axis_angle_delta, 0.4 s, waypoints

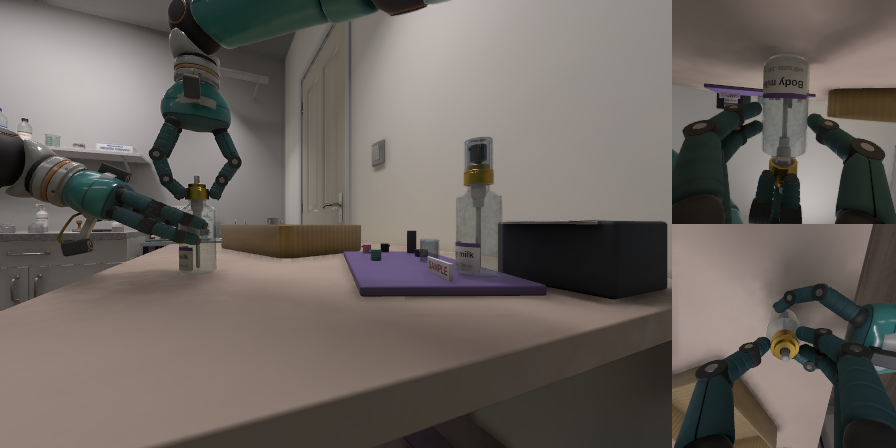R 616 -26 974, 1 0 -100, 1 100 0, 29, tips 0 -24 146, 12 21 146, -12 24 147. L 617 -22 914, -8 -92 -37, 100 -9 0, 49, tips 0 35 145, 12 -32 146, -12 -31 146. Base. Head -25 0. Camera 170 -38 922, 90 -43 0, -43 -90 0

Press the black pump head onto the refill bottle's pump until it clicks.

right position: 0.1 0.0 0.0; rotation: -0.03 -0.03 -1.00 0.3; gripper: 3.7; thumb: 0.0 -0.4 0.0; index: 0.0 0.5 0.1; middle: 0.0 0.3 0.0
left position: 0.0 0.0 0.0; rotation: -0.25 -0.95 -0.20 0.8; gripper: 7.9; thumb: 0.0 1.4 0.0; index: 0.0 -1.5 0.1; middle: 0.0 -1.6 0.1
head: 0.1 0.0
